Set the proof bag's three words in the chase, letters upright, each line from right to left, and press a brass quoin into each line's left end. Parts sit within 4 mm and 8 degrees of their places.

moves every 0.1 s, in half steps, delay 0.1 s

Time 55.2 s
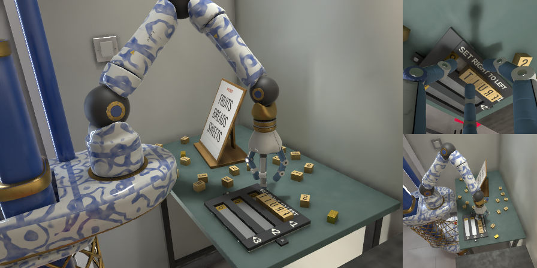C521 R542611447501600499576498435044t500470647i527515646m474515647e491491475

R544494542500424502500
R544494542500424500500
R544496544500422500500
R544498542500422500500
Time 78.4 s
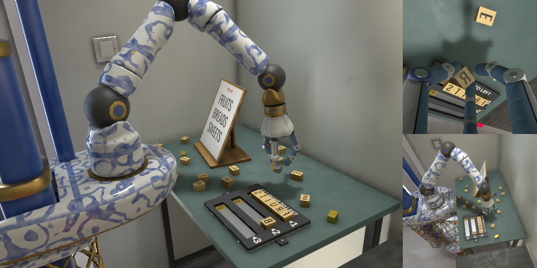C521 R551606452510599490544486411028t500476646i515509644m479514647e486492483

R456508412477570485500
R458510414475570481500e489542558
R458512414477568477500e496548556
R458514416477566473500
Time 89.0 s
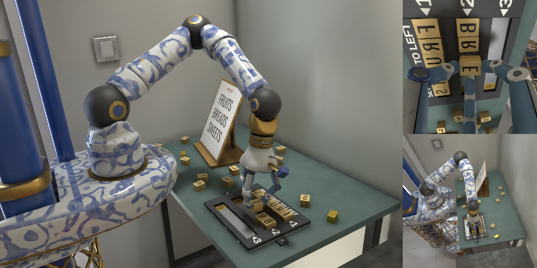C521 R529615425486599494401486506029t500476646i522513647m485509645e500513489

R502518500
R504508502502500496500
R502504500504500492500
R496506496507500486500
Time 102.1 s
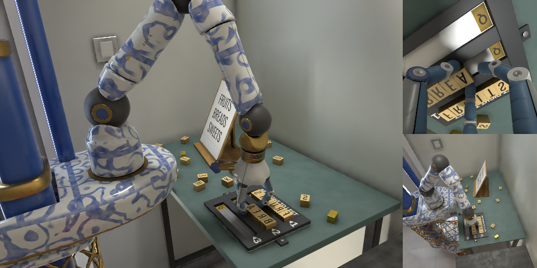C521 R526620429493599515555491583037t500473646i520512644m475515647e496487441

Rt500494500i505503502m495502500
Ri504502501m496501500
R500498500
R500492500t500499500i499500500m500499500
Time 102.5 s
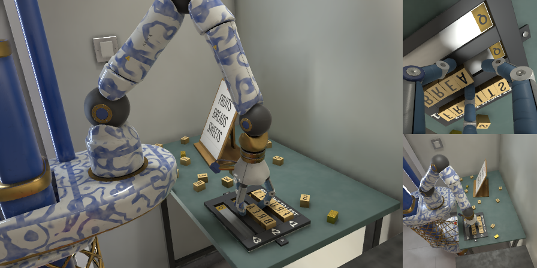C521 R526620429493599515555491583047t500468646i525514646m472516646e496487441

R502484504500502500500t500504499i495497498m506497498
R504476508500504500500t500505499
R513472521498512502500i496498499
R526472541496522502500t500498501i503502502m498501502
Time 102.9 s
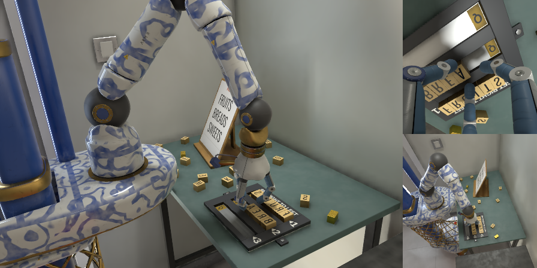C521 R527615431494599514559492581037t500472645i521512644m477513645e493484443

R539476566494534504500t500498501i505503502m497502502
R552484586492544504500
R560492597492550504500
R562498603492554502500e504526586
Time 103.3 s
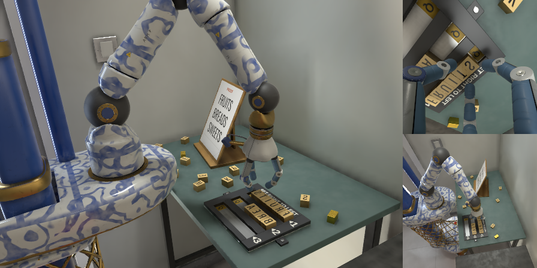C521 R536612445494599511577497564044t500469646i525515646m474515646e492485453

R562500603492556502500e504532588
R562500605492556500500e502538584
R562498605492556500500e501542580
R559498607492556500500e499548578
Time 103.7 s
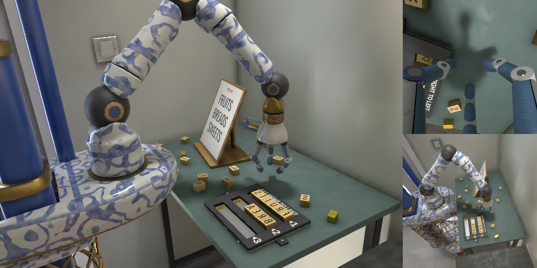C521 R550611470497600506597502523044t500469646i526515646m474515646e493494476

R553502606494554498500e499552574
R547504608494552496500
R538506600494546496500
R526510583496536498500
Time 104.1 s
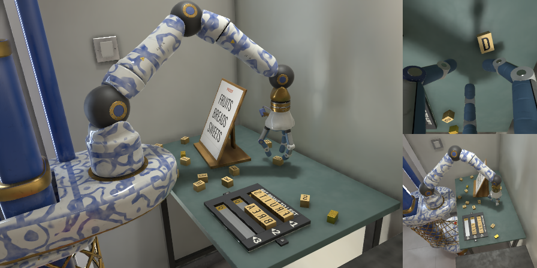C521 R561612493499600501599501486044t500469646i526515646m474515646e493506491

R518510557498526498500
R509508530500514498500
R503504512502506498500
hold
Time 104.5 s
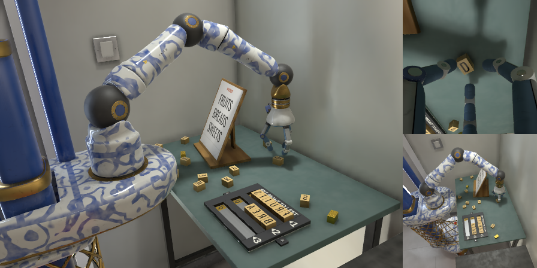C521 R563614501500600500596500473044t500469646i526515646m474515646e493511495

hold
R500500498500500500500
hold
R500504498
R502512500
R502522500
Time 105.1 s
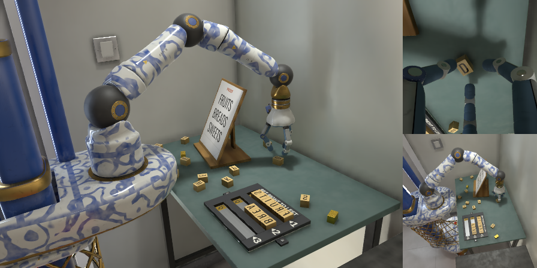C521 R563615501500600500596500473044t500469646i526515646m474515646e493511495

R502530500
R500530500
R500524500
R498516500
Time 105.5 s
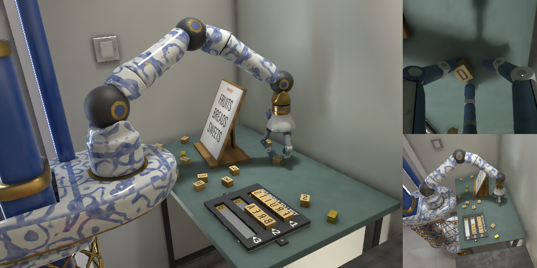C521 R563621501500600500596500473044t500469646i526515646m474515646e495515496

hold
hold
hold
Rt500505500i496498500m504498500
Rt500510500
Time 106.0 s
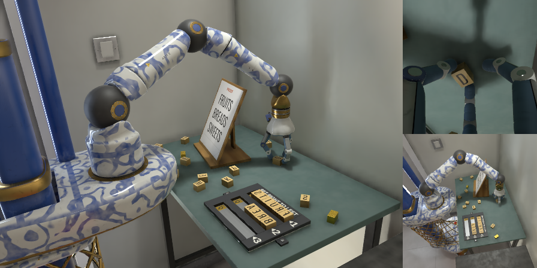C521 R563622501500600500596500473044t500470646i526515646m474515646e495515496

Rt500504500i496498500m504498500
Rt500505500i496498500m504497500
Rt500499500i496498500m500499500
Rt500502499i499499499m502498499
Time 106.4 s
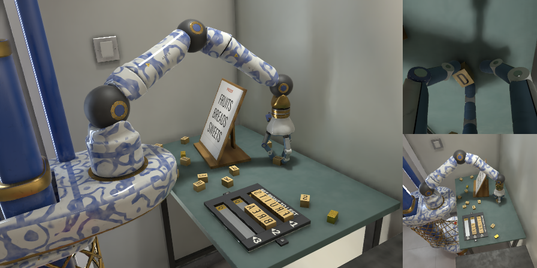C521 R563622501500600500596500473035t500475647i521513646m477514647e495515496

Rt500505498i496497498m506496497
hold
R500494500
R500486500
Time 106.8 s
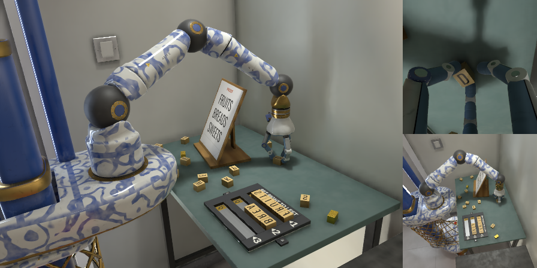C521 R563622501500600500596500473030t500477646i517510645m479514646e495515496

R500476498m504494499
R500466498
R498458490500496500500
R493458474498488502500
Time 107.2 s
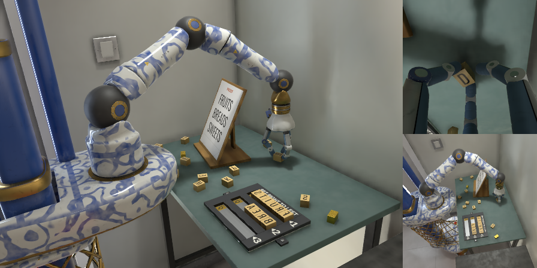C521 R563616501500600500596500473029t500477646i516509645m479514647e493511495

R486464449498478502500
R477476423500466504500e495460470
R464488404500454506500e496456460
R451496394498446508500
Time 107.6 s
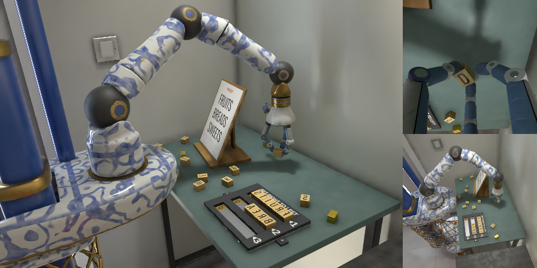C521 R559610488498600500600502493029t500477646i516509645m479514647e492502488

R439498391498442508500
R430498395500440508500
R426500399500438508500
R424500399500438510500m504493498
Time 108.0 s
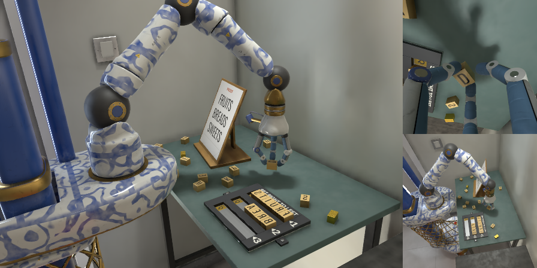C521 R546610465494600498593506535029t500477646i516509645m479514647e490491475

R426502401500440510500
R426504403502442510500
R434508413502448508500
R447510428502456508500e500488462
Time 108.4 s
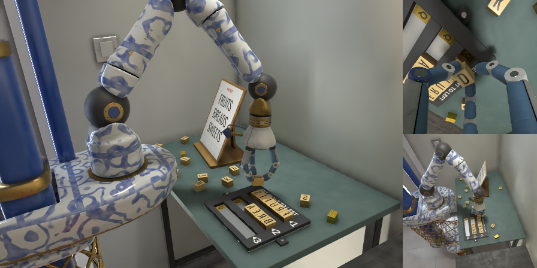C521 R530610445490599496569510571029t500477646i516509645m478513647e488484461

R464510450500470506500e505496478
R479508473500484504500e505500488
R491506488500492502500
hold
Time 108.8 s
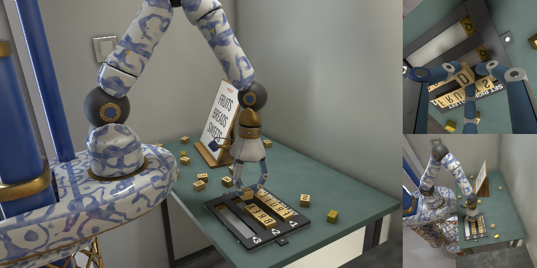C521 R523612436488599495554511584029t500477646i516509645m478513647e489483458

hold
hold
R500512500498502498500
R498524500
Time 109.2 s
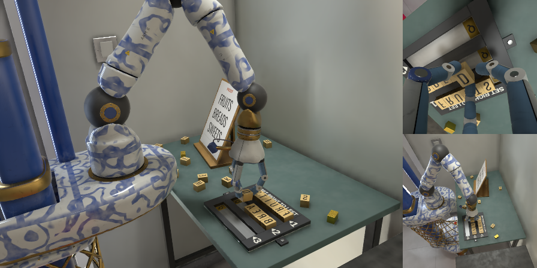C521 R523613435488599494553512584029t500477646i516509645m478513647e490484458

R498526500498502498500
R500522500
R504514502500500498500
R504506502502500496500
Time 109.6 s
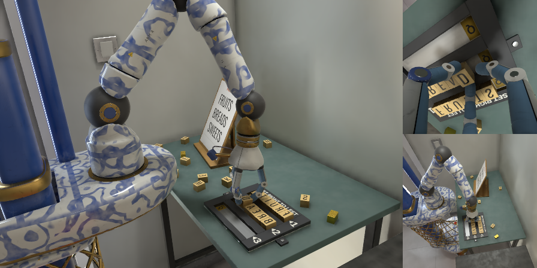C521 R523618435489599493554512583029t500477646i516509645m478513647e493486458

R500506498506500490500
R496508496509500484500
R496508496509500484500
R496506496507500486500
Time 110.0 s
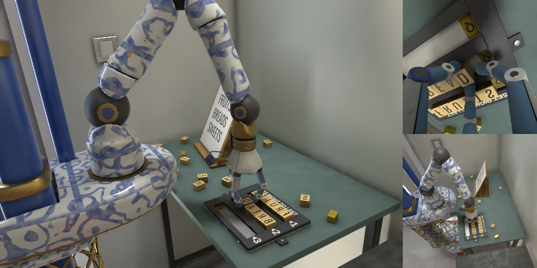C521 R523620435497600498555504583029t500476646i516509645m478513647e492485454

hold
hold
hold
hold
Rt500503499m503496498
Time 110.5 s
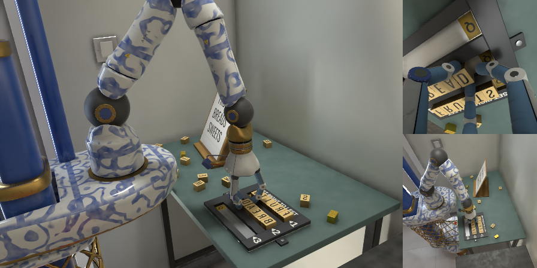C521 R523620435501600500555500584029t500476646i516509645m478513647e491483449

Rt500501500m501498500
Rt500499500m499500500
Rt500499500i501501500m499501500
Rt500498500i502501500m498501500
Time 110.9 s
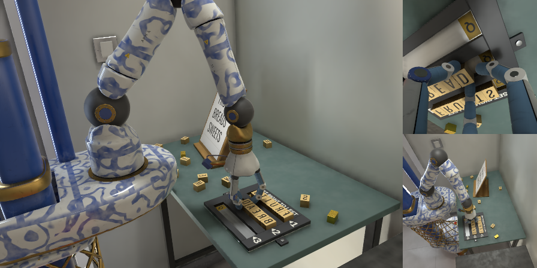C521 R523620435501600500555500584031t500475647i516509645m477514647e491483449

Rt500498499i503502500
Rt500496500i506503501m497502500
Ri507504501m498501499
hold
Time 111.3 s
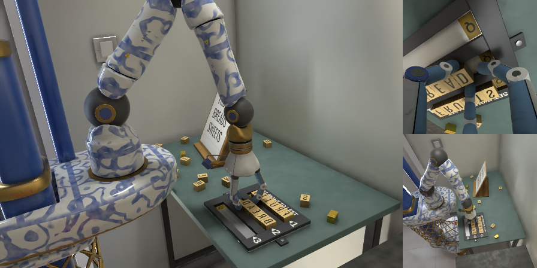C521 R523620435501600500555500584038t500472646i520512645m475515647e491483449

Ri504503501
hold
R500494500
R500486500
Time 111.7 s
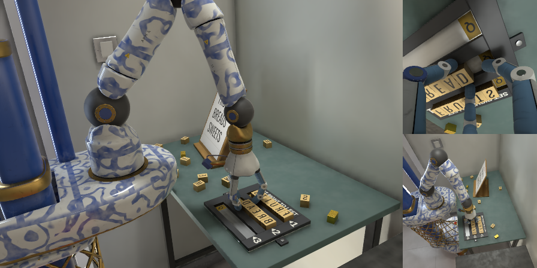C521 R523620435501600500555500584043t500470647i525515646m474515646e491483449

R504478500500498500500
R514472501500492500500
R534468501500482500500
R558466503500470500500
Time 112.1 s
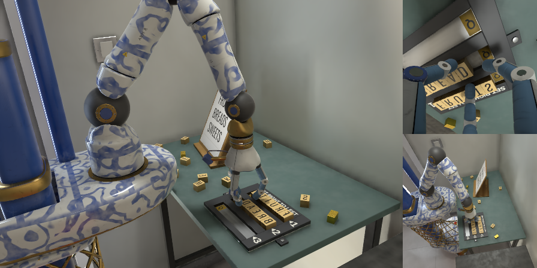C521 R525615435501600500551499586043t500470647i525515646m474515646e488481450

R582474504500456502500
R600484504500446502500
R608496505500442500500e552540498
R606506505500444500500
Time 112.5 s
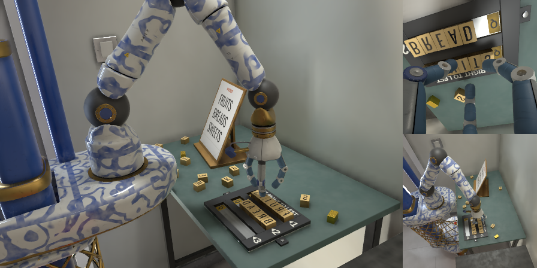C521 R543610436500600500520500598043t500470647i525515646m474515646e495486450

R590514506500452500500
R570518503500462498500
R542514502500478498500
R520510501500490498500
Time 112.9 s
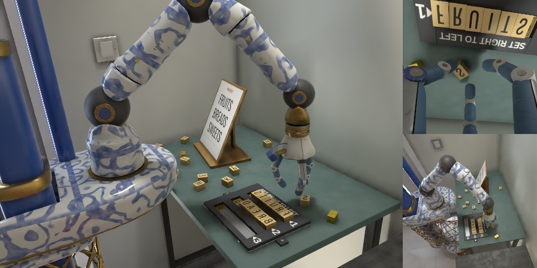C521 R560613437499600500490500599043t500470647i525515646m474515646e503493448

R508504502500496498500
hold
hold
hold
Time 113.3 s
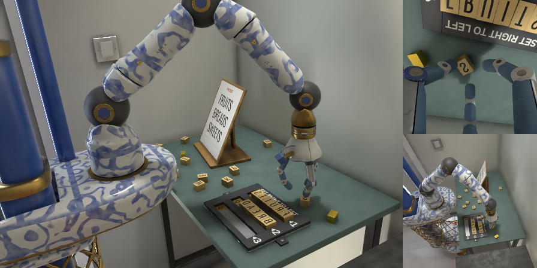C521 R563614437500600500485500599043t500470647i525515646m474515646e504495448

R498510500
R498520500
R500528500
R500530500
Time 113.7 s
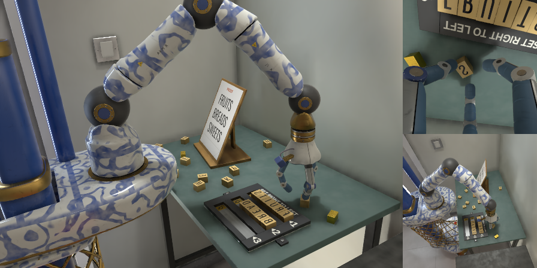C521 R562618437500600500485500599043t500470647i525515646m474515646e506497448

R500526500
R500520500
R500510500
hold
